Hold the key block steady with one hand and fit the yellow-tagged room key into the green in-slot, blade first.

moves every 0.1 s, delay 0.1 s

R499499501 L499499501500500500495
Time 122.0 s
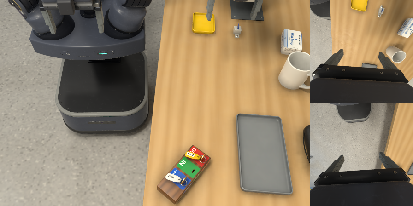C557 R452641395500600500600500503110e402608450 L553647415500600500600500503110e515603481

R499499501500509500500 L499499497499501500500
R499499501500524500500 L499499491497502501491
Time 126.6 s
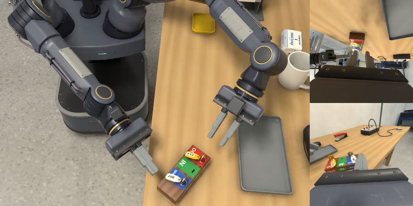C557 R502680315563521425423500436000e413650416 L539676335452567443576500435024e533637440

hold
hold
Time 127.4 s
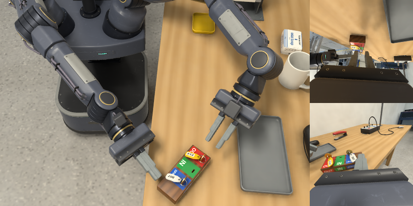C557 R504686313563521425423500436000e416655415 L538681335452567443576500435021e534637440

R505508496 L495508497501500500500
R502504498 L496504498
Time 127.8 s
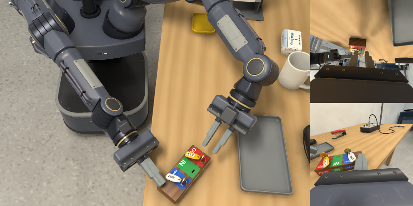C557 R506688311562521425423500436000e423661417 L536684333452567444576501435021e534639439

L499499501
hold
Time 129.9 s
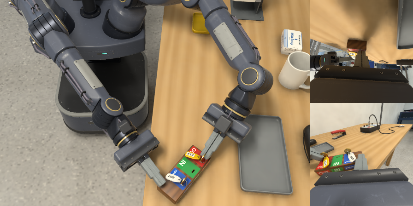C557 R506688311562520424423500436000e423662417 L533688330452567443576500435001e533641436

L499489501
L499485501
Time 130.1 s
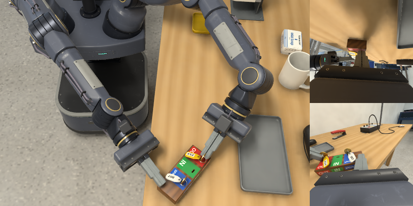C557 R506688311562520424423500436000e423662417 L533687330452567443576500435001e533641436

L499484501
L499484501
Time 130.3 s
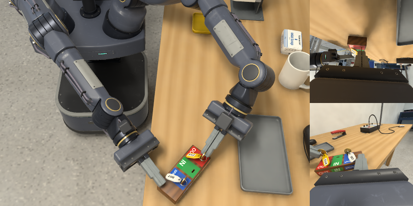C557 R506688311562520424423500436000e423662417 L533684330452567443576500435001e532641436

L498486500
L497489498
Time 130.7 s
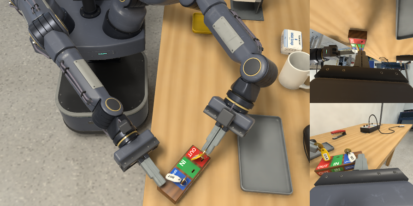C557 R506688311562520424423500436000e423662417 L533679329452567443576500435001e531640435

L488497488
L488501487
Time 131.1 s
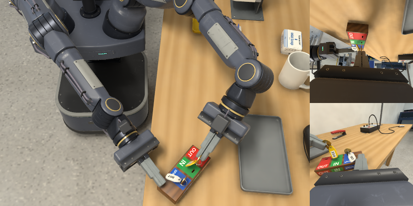C557 R506688311562520424423500436000e423662417 L529679324452567444576500435001e528643430

L494503496
hold
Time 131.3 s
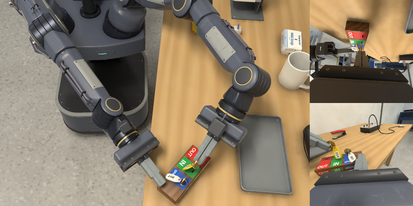C557 R506688311562520424423500436000e423662417 L527680322452567444576500435001e527645429

hold
hold
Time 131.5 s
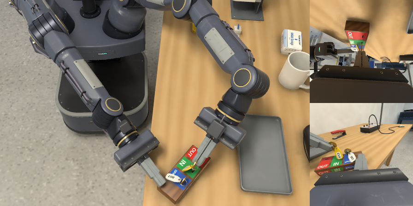C557 R506688311562520424423500436000e423662417 L527681322452567444576500435001e526645428

L499500501
L499502501
L499503501
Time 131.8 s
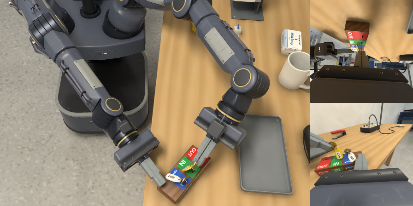C557 R506688311562520424423500436000e423662417 L527681322452567443576500435001e526645428

L499503501
L499504501
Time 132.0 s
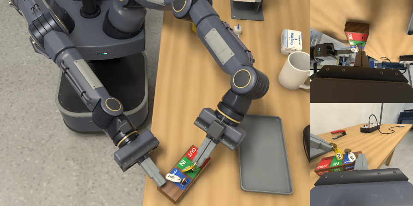C557 R506688311562520424423500436000e423662417 L527682322452567443576500435001e527645428

L499505501
L499503501
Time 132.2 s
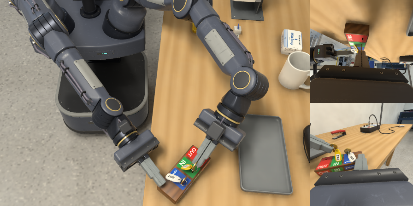C557 R506688311562520424423500436000e423662417 L527683322452567444576500435001e527646428

hold
L499499502
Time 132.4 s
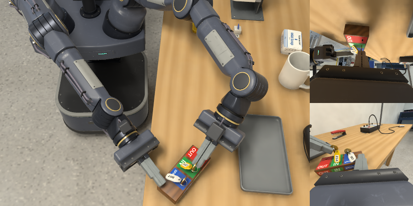C557 R506688311562520424423500436000e423662417 L527684322452567443576500435001e527646429

hold
hold
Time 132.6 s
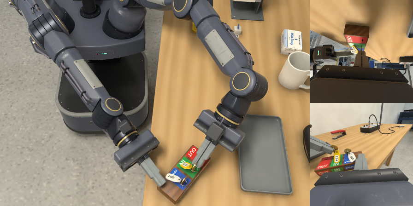C557 R506688311562520424423500436000e423662417 L527684322452567443576500435001e527646429

L499503501
L499508501
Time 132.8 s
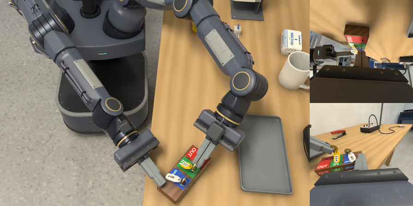C557 R506688311562520424423500436000e423662417 L527684322452567443576500435001e527645429

L499510501
L499509501
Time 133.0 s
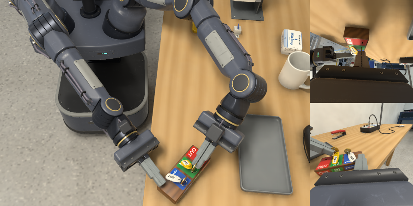C557 R506688311562520424423500436000e423662417 L527686322452567444576500435001e528646429

L499507501
L499505501
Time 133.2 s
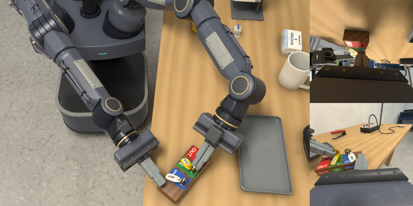C557 R506688311562520424423500436000e423662417 L527688322452567444576500435001e528646429

L500502501
hold
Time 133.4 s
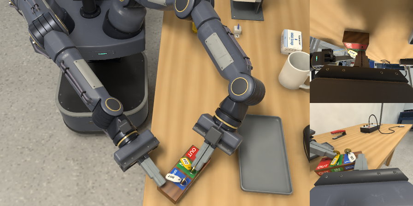C557 R506688311562520425423500436000e423662417 L527688322452567443576500435001e528646429

hold
L500500501
L500500501500500499514
hold
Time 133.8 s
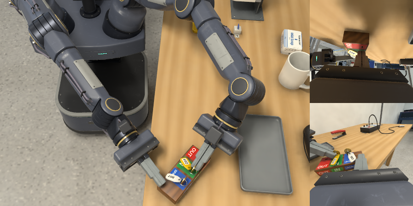C557 R506688311562520424423500436000e423662417 L527688322452567443576500435001e528646429

hold
L499499501
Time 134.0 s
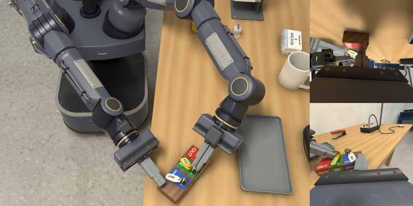C557 R506688311562520425423500436000e423662417 L527688322452567443576500435008e528646429

R497501502 L499497502
R495496505 L501494505
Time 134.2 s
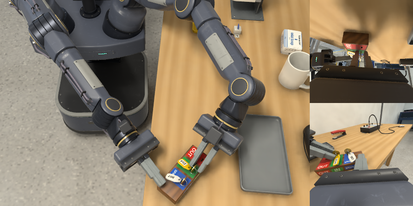C557 R506688311562520425423500436000e423662417 L527689322452567443576500435015e528646429

R491490509 L505490508500500500511
R484480517 L509480513
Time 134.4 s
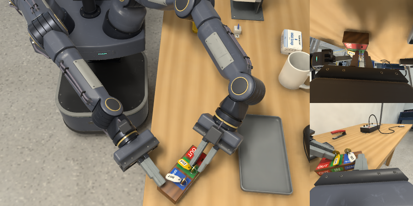C557 R506688311562521425423500436000e422660417 L527688322452567443576500435015e529645430

R479472524500500500525 L512470517500500500519
R477466529 L514461520
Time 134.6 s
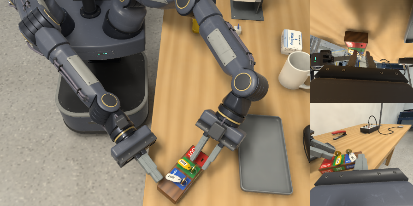C557 R504685314562521424423500437000e416655415 L529685324452567443576500435026e529644431

R479468529500499501540 L515460519500500500520
R482476523500499501540 L512466515
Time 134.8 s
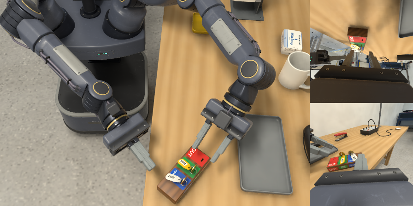C557 R499678319562521424423500437000e406646415 L532677328452567443576500435045e530640434

R487483516500500500540 L508476511
R492491508500500500527 L503486506
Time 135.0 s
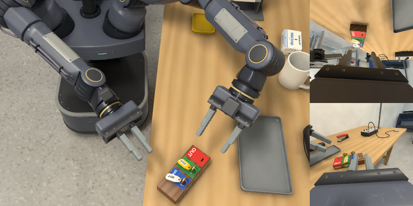C557 R495673324562521425423499436028e400639417 L535670332452567443576500435060e530638436

hold
R498499501 L499499501
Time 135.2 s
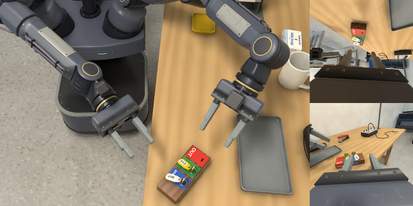C557 R494671326562521425423500436055e398636418 L536667333452567443576500435060e530638436

hold
hold
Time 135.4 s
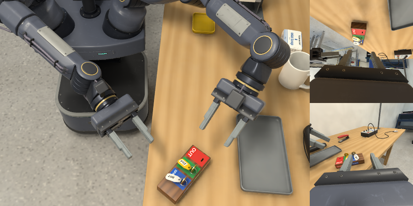C557 R494671326562521425423499436055e398636418 L536667333452567443576500435060e530638436

hold
hold
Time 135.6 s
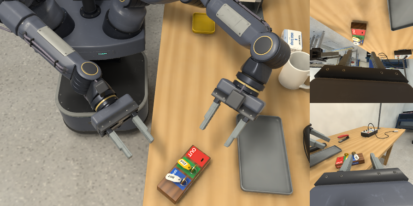C557 R494671326562521425423499436055e398636418 L536667333452567443576500435060e530638436

hold
hold
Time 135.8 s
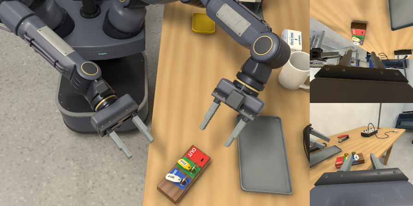C557 R494671326562521425423499436055e398636418 L536667333452567443576500435060e530638436

hold
hold
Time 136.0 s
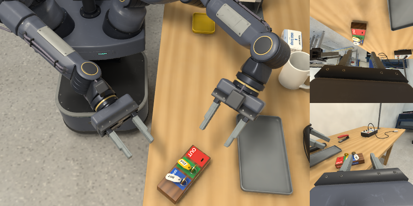C557 R494671326562521425423499436055e398636418 L536667333452567443576500435060e530638436

hold
hold
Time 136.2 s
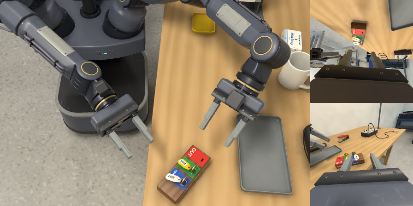C557 R494671326562521425423499436055e398636418 L536667333452567443576500435060e530638436

done
